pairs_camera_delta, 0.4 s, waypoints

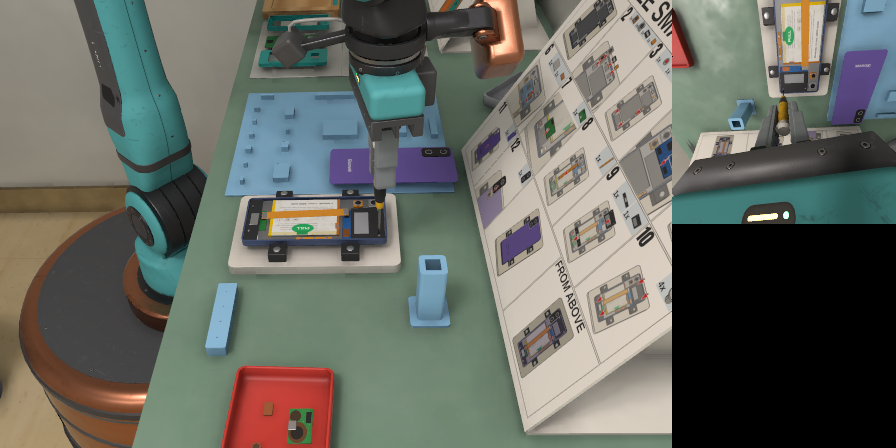R 47 -55 647, 3 75 66, -16 -65 74, 15. Camera 1364, -3 -75 -66

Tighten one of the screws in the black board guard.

position x=+0 y=+4 z=+1 rotation rx=+1.8 ry=+46.4 rz=+40.6 grip=-15
